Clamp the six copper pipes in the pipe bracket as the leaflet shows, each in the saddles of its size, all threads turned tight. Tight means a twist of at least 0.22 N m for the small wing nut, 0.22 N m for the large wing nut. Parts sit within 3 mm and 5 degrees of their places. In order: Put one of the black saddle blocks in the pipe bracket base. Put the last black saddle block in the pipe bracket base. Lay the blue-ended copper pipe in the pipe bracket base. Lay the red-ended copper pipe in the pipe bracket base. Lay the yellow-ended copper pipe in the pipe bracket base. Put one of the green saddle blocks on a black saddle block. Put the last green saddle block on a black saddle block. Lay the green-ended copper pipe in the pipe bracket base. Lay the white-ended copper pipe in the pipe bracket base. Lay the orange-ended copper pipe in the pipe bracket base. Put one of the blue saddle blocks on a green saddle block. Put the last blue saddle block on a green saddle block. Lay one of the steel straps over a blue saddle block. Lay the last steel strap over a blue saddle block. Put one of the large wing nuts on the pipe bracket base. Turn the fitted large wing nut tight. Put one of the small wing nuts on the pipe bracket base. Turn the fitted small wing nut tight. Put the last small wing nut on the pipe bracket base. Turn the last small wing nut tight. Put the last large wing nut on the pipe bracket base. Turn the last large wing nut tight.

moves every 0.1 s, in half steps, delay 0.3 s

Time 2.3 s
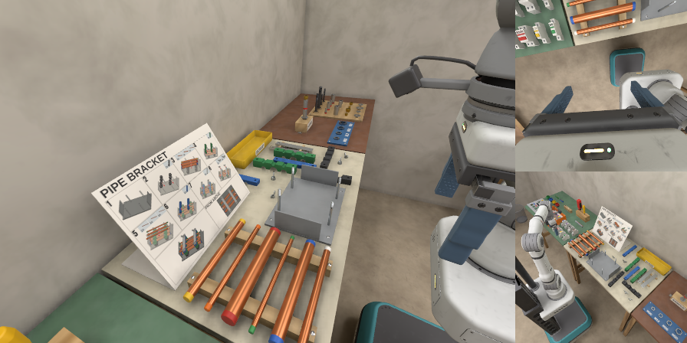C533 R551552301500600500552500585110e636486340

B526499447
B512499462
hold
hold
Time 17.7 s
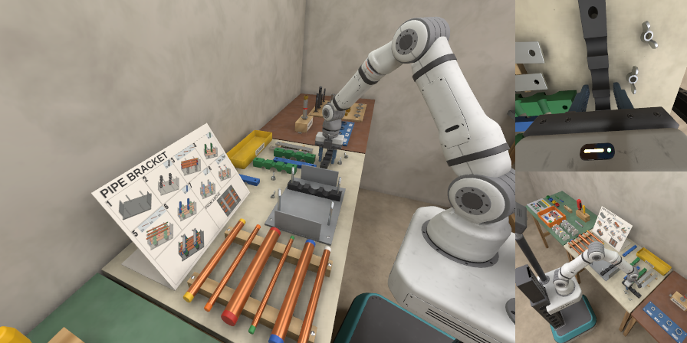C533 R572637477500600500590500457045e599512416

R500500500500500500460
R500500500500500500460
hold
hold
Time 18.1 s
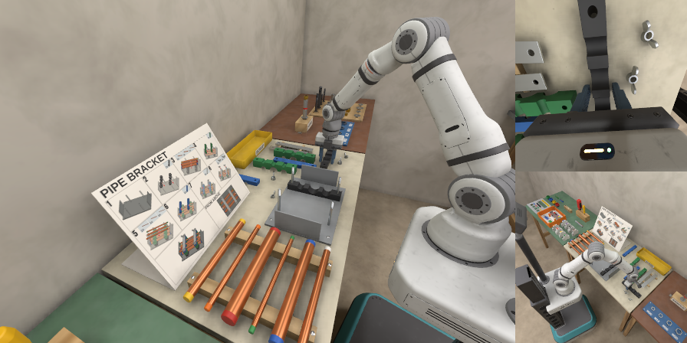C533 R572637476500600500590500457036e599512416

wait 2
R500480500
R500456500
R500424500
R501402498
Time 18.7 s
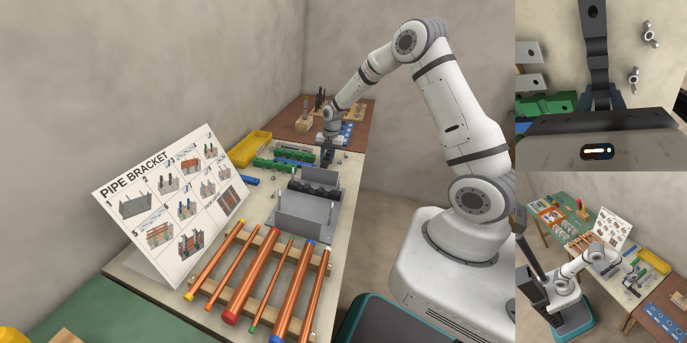C533 R572637476500600500590500457030e599512416

R501388498
R499388491500496500500
R488418467498484499500
R475454440498470499500
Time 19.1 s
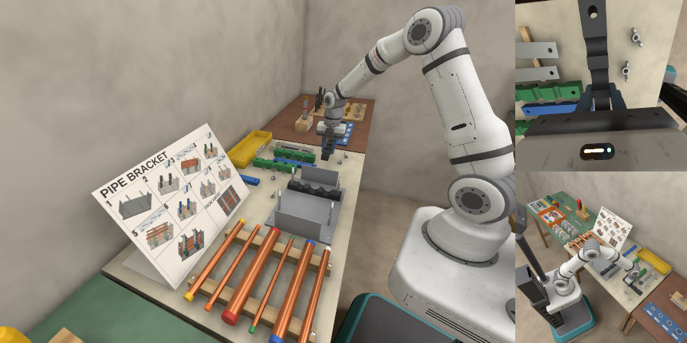C533 R572621476500600501590500457030e602507410

R469484422498462499500
R468494420500460500500
R469500418500460500500
R467500417500460500500
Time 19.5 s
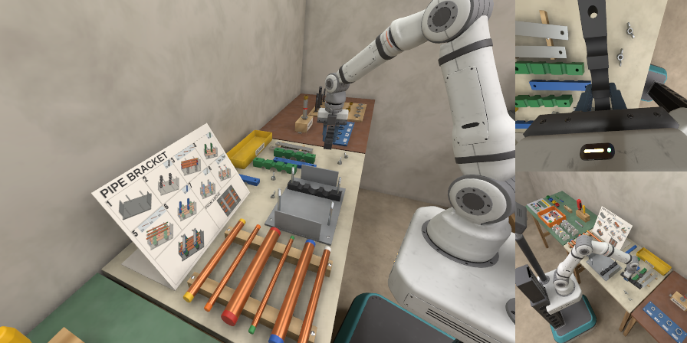C533 R569607469500600500595500470030e605500399

R467500417500460500500
R469500418500460500500
R468500420498460499500
R468500420498460499500
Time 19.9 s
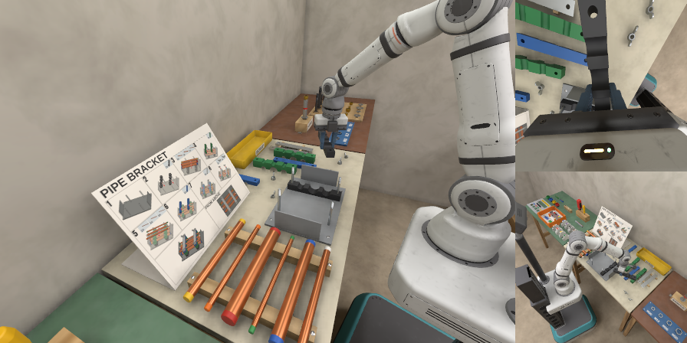C533 R562607452500600500600500497030e605495389

R468498420500460500500
R469498418500460500500
R467498417499460502500
R467500417497460501500
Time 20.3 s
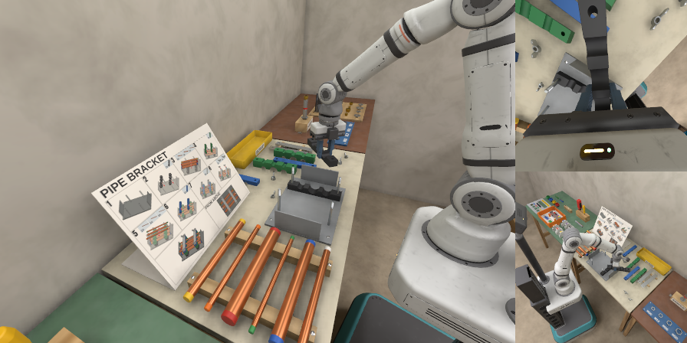C533 R556607436501600500597499525030e605492381

R469500418498460499500
R468498420500460500500
R468498420500460500500
R466498419499460502500
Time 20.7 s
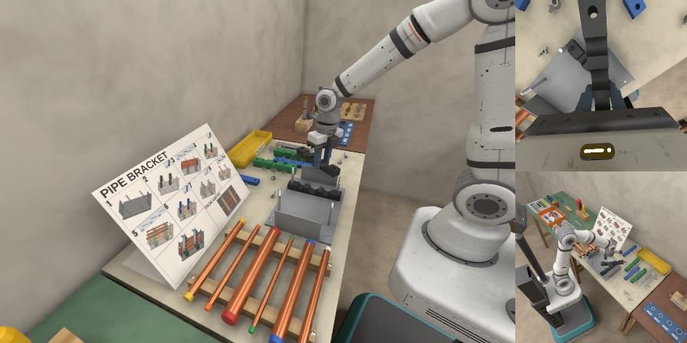C533 R549607420500600500586500551030e605490373

R469500418498460499500
R468500420498460499500
R469498422498462499500
R472500432499466502500
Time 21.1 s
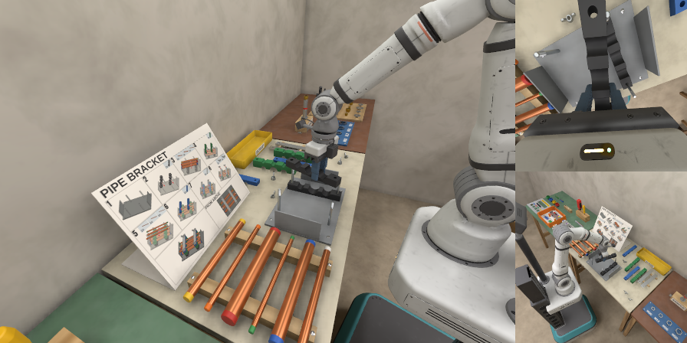C533 R543607403500600501569499573030e605489368

R479508450499476502500
R489516469499484502500
R495516485
R498510495
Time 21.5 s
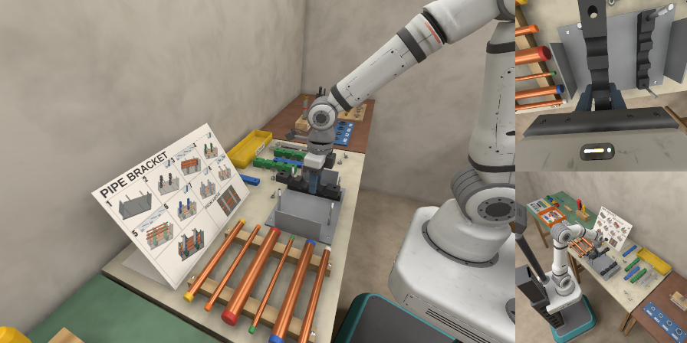C533 R537607389501600500548499588030e604489363

hold
hold
hold
R504506502
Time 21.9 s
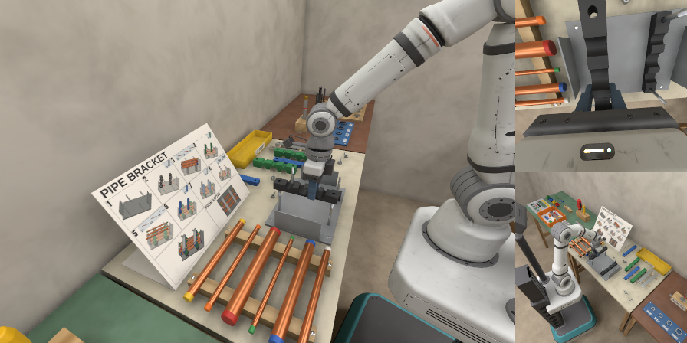C533 R536610386500600500544500590030e602490363

R504512502
R504516502
R500518500
R502532501500500500500
R500550500
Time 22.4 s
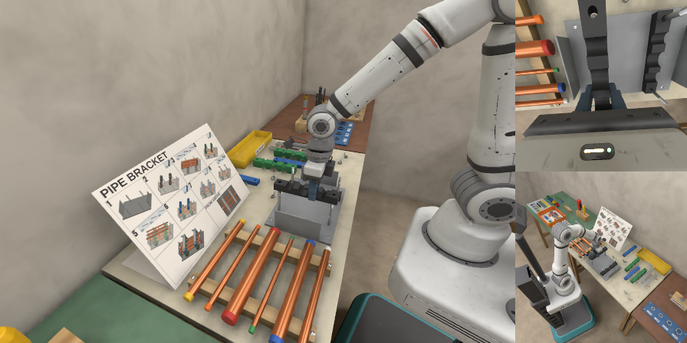C533 R536611386500600500544500590030e602490363

R499564502
R499568502
R500568500
R500562500
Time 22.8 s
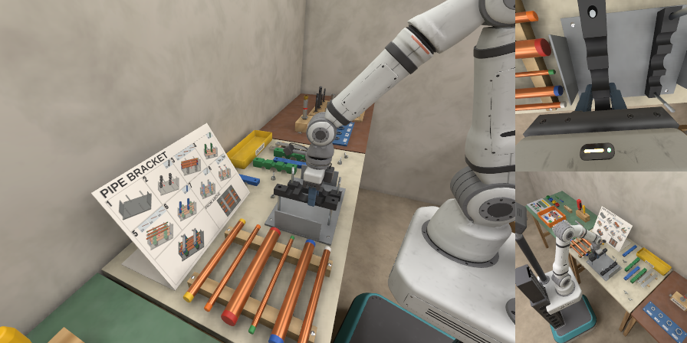C533 R536617386500600500544500590030e597491365

R500546500
R500528500
hold
hold
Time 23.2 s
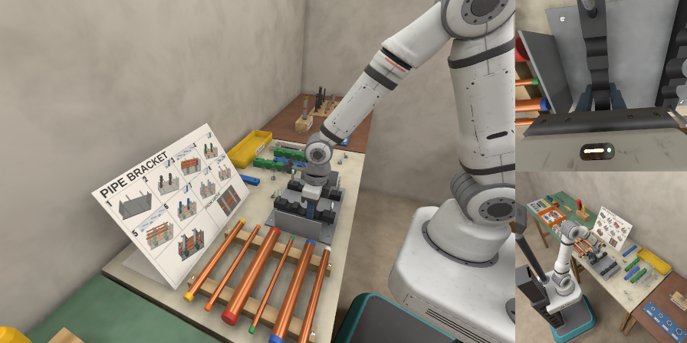C533 R536631386500600500544500590030e587496369

R500500500
hold
hold
R500500500500500500512
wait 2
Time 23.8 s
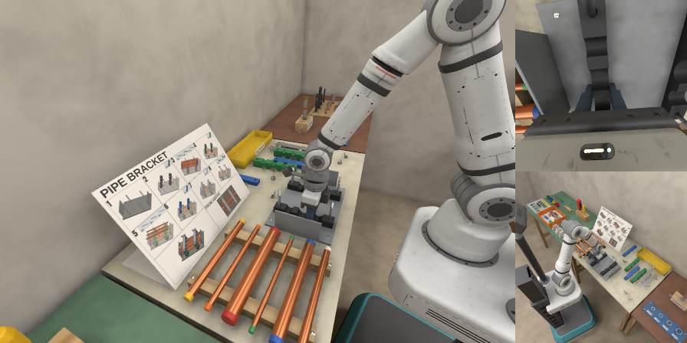C533 R536635386500600500544500590030e584497370

hold
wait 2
R500480500
R500456500
R500424500
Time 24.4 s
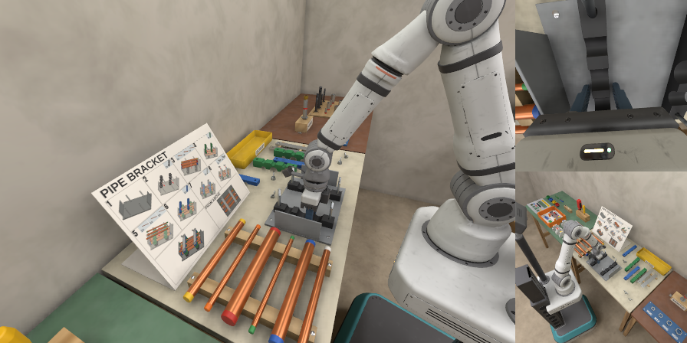C533 R536635386500600500544500590042e584497370

R500408496500494500500
R494412474500474500500
R484432448500452500500
R476462427501434498500
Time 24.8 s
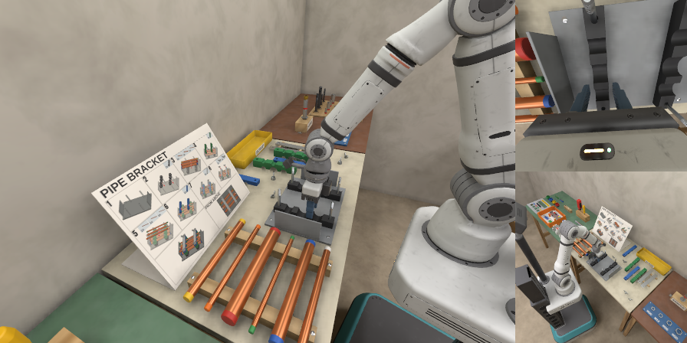C533 R536624386500600500544500590042e590494367

R472486420501428498500
R472500415500424500500
R472502415500424500500
R472500415500424500500
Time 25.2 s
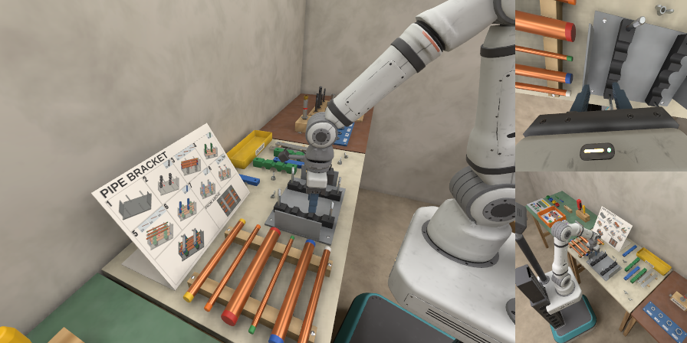C533 R533613376500600500511500599042e600490361

R472500415498426499500
R472500415498426499500
R473502418500426500503
R474514422500430500500
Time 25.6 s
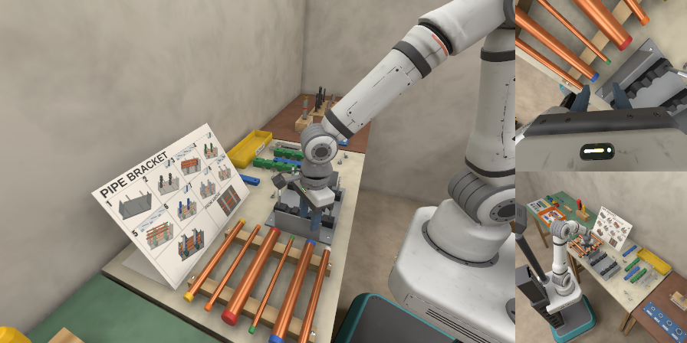C533 R528613361500600501465499594042e597491356

R476524432497438501500
R484530450497452501500
R489528469499468502500
R497518486500484500500
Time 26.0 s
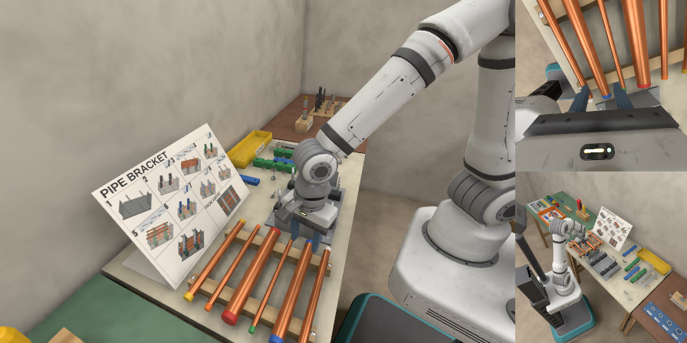C533 R522614343500600501421500561045e592493351

hold
hold
hold
hold
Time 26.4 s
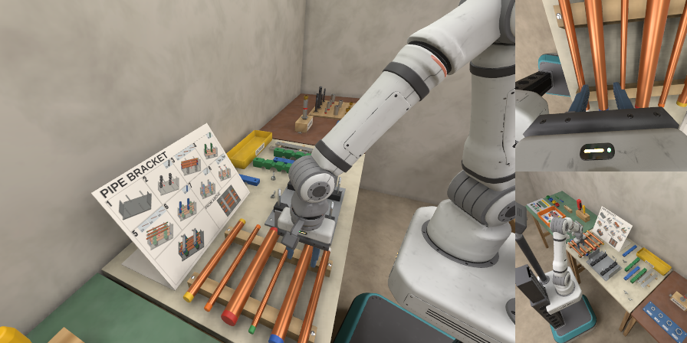C533 R520619337500600500410500543045e586495348

R493508486
R486520471
R480530455
R478536454
R485540468
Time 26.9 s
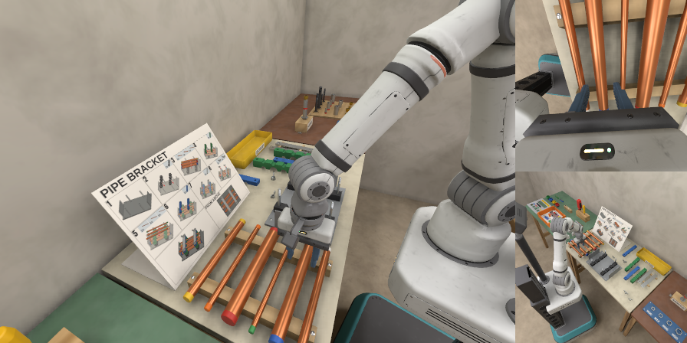C533 R520619336500600500410500544045e585495347

R493544486
R499536497
R500524500
hold
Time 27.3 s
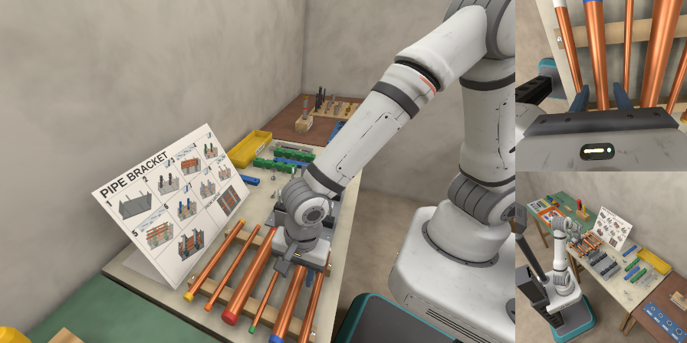C533 R516626328500600500410500544045e578500343

R500504500
hold
R500500500500502500460
R500500500500502500460
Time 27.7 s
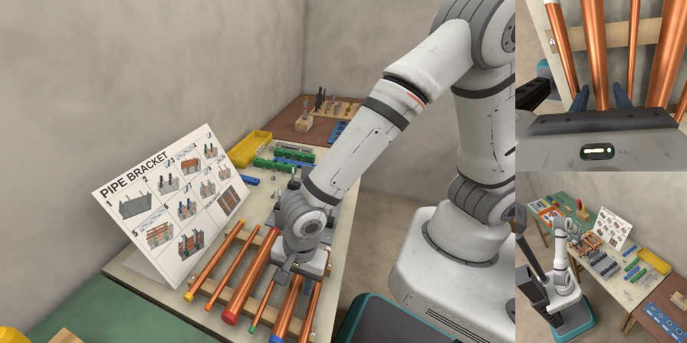C533 R516632328500600500410500544045e574502342

R500498500500500500460
R500500500500498500460
hold
R500500500
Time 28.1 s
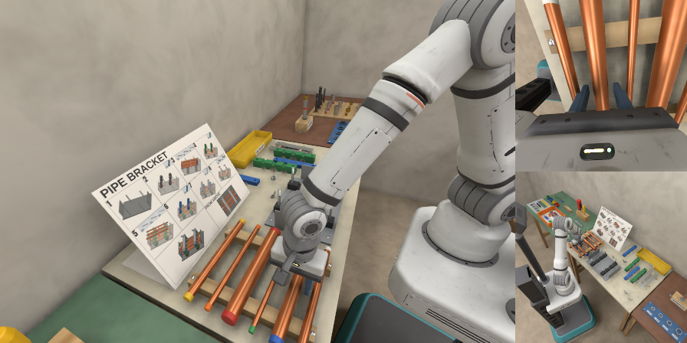C533 R516632328500600500411500545045e574502342

hold
hold
hold
hold
R500480500
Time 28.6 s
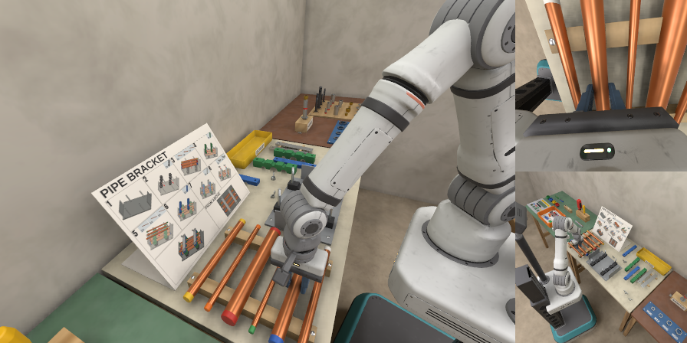C533 R516632328500600500410500544027e574502342

R500458500
R500424500
R504404502
R505390509
R509396521
R524430553
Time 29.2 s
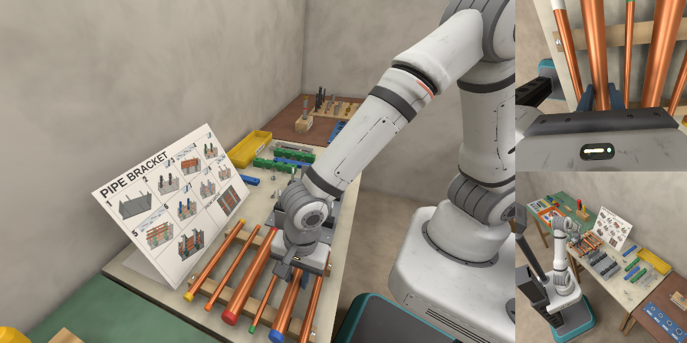C533 R516625328500600500410500544027e579499343

R539468583
R549494602
R547498606
R549500607
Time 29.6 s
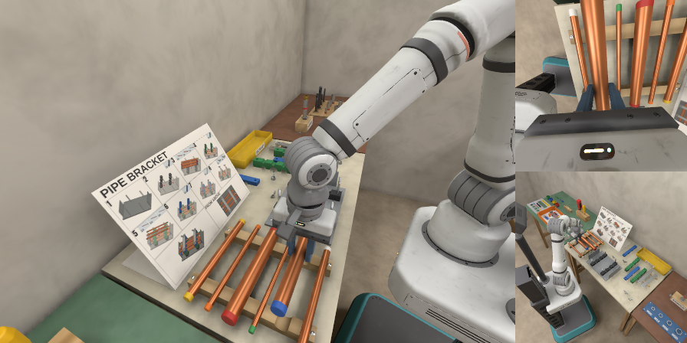C533 R518606332500600500410500544027e592492347

R549500607
R549500607
R549500607
R549500607
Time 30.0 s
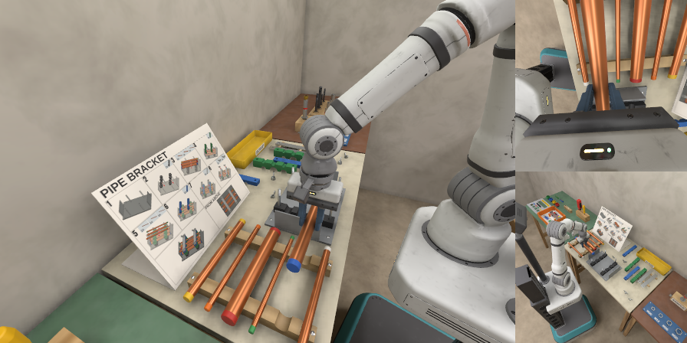C533 R527605353500600499410500544027e602489354

R549500607
R549500607501500498500
R547502606
R542520593
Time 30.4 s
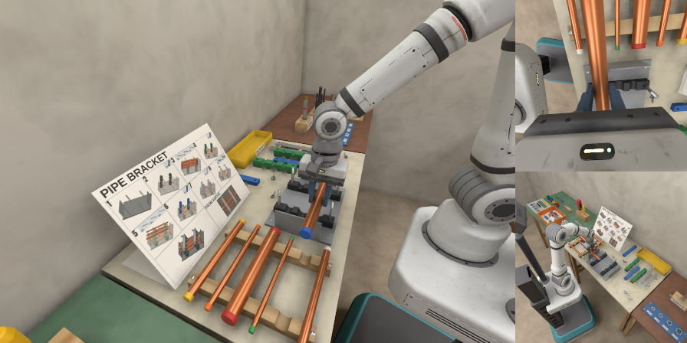C533 R537605374500600499410500544027e609488358

R532540574503500499500
R519548543
R508542518
R500526504
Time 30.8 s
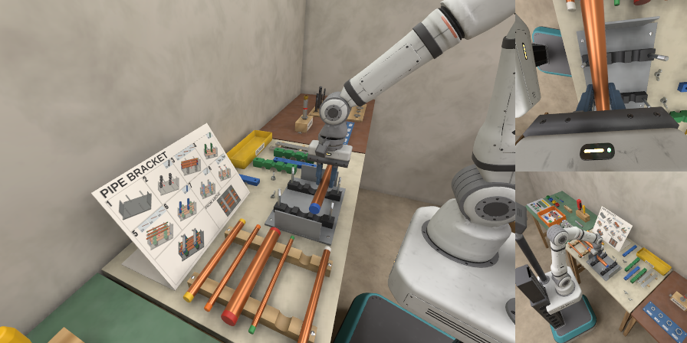C533 R546606394500600498410501544027e611488363

R500514500
R500504500
hold
hold
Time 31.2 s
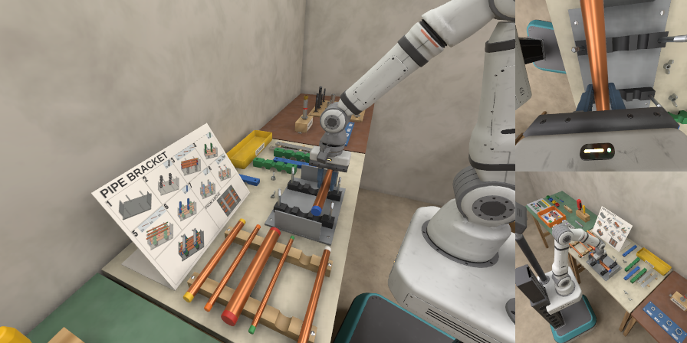C533 R549614400501600499410501544027e606489367

R498514499
R497532497
R497548497
R498552499
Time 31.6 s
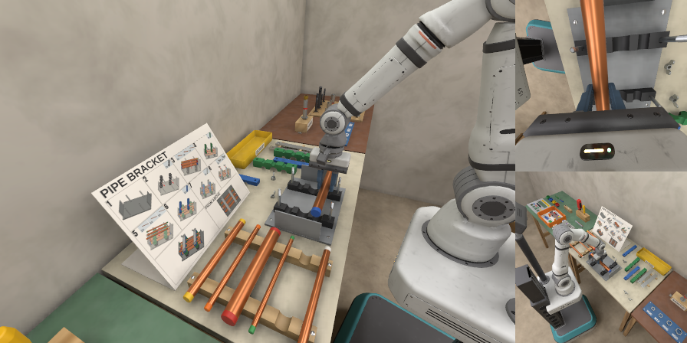C533 R549615400501600499410501544027e605489367

R500550500
R502546501
R500534500
R500522500
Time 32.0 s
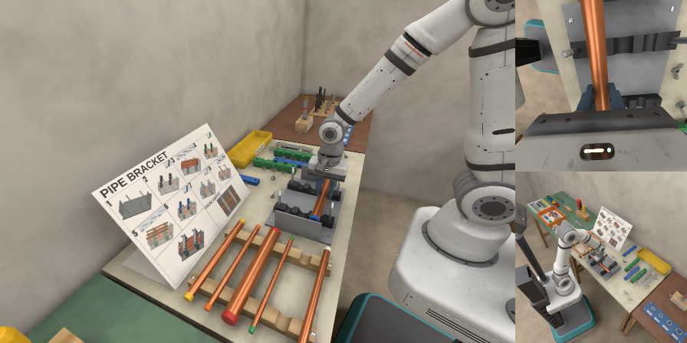C533 R548623399501600499410501544027e599492371

R500508500
hold
hold
R500500500500500500513
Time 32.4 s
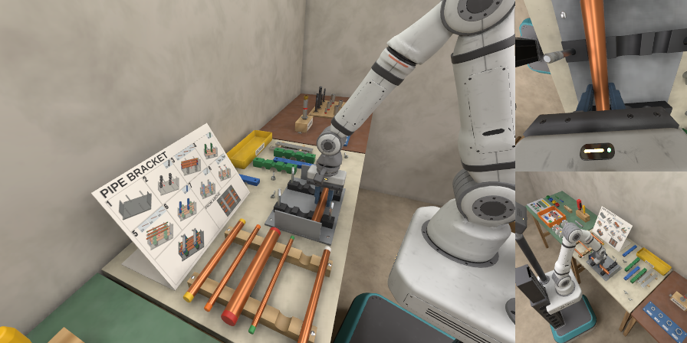C533 R548631399501600499410501544027e593494374

hold
hold
hold
hold
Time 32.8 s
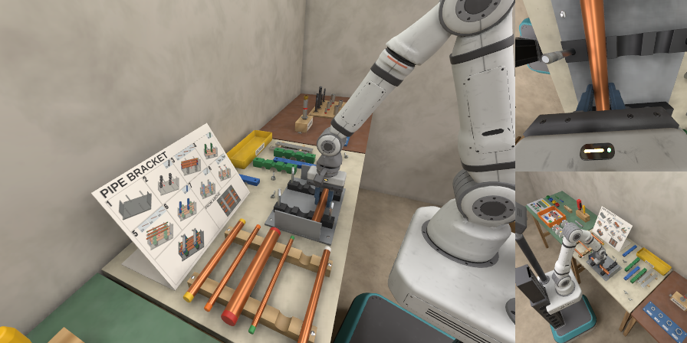C533 R549631399501600499410501544028e593494374

hold
R500480500
R499458497
R488430487
R475418472500500500503
